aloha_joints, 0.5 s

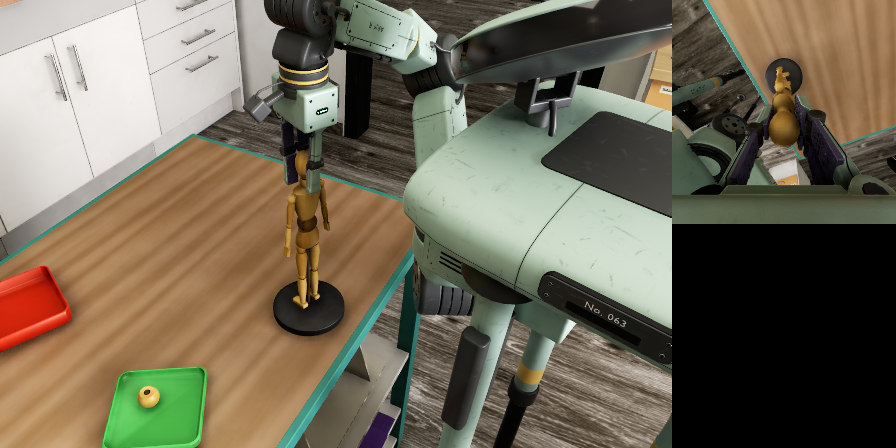R joints 49 123 -36 112 -33 115 16, 427 113 282, 0 0 -100, 98 -21 0, 26. Torso joints 599. Base. Camera -71 600 741, 52 -58 -62, -74 -68 1
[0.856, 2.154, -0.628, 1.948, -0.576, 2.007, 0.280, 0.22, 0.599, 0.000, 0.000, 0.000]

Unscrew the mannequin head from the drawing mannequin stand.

[0.859, 2.157, -0.630, 1.943, -0.573, 2.008, -0.569, 0.15, 0.600, 0.000, 0.000, 0.000]
